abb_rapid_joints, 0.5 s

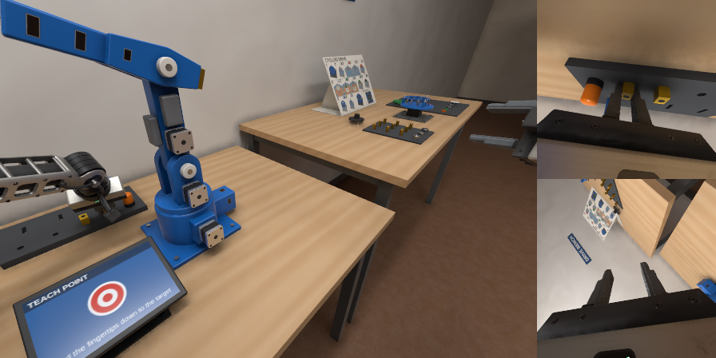R joints 67 55 -45 93 74 -38 -62, 640 -252 304, 86 45 -22, -38 29 -88, 48. L joints 101 69 -122 75 -115 52 70, 523 592 35, 38 44 -82, -76 65 0, 17. Torso joints 235. Base. Head 15 30. Camera 127 23 433, 84 22 -50, 26 -97 0
T_ROB_R: MoveAbsJ [67.1,55.1,-45.3,92.7,73.8,-38.5,-61.5], vmax, fine, tool0;
T_ROB_R: g_MoveTo 47.8;
T_ROB_L: MoveAbsJ [100.5,69.1,-121.9,74.6,-115.1,52.1,69.7], vmax, fine, tool0;
T_ROB_L: g_MoveTo 16.9;
Set_torso [235.3];
Set_base [0.0,0.0,0.0];
Set_head [15.0,30.0];

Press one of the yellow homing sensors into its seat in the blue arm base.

T_ROB_L: MoveAbsJ [101.0,73.3,-120.5,75.7,-110.2,46.0,53.0], vmax, fine, tool0;
T_ROB_L: g_MoveTo 7.9;
